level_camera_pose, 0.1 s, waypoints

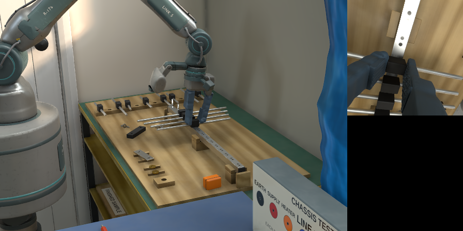R 24 618 1707, -14 99 -5, -93 -14 -33, 26. Base. Camera 707, -2 33 94, 100 5 0
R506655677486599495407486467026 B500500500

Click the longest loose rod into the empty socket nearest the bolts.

R506656677487599495407486467037 B501500500
